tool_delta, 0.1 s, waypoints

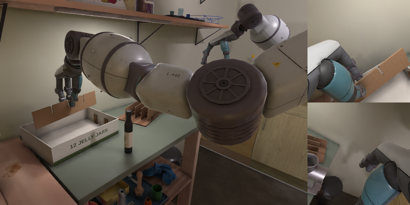R 325 135 1008, 0 100 0, -66 0 75, 119, tips 21 -14 152, 30 130 154, 6 130 155. L -303 262 692, -7 100 5, 81 9 -58, 0, tips 22 -45 153, 30 -66 154, 6 -63 154. Base. Camera 408, 2 34 94, 100 -5 0

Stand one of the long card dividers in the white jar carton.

R500500500 L499488510504494506500t499487496i499505499m500504499 B500500500
